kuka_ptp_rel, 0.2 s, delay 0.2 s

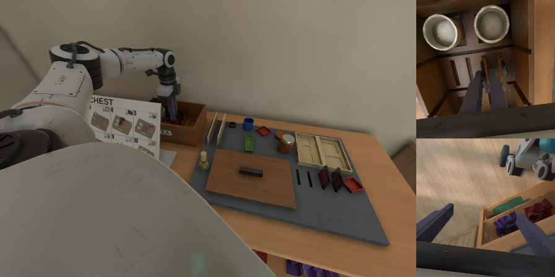R joints 14 99 24 131 -56 111 -131, 250 -351 302, 0 0 -100, 0 100 0, 128. L joints 96 74 -112 56 101 -77 -75, 422 648 64, 0 -1 -100, 82 57 0, 13. Torso joints 359. Base. Head 49 44. Camera 124 62 532, 47 54 -69, 75 -66 0

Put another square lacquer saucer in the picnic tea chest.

R: PTP_REL {A1 -0.09, A2 0.12, A3 0.00, A4 -0.03, A5 0.01, A6 -0.11, A7 -0.05}
L: PTP_REL {A1 3.56, A2 0.72, A3 1.93, A4 1.09, A5 -2.50, A6 -4.81, A7 0.83}
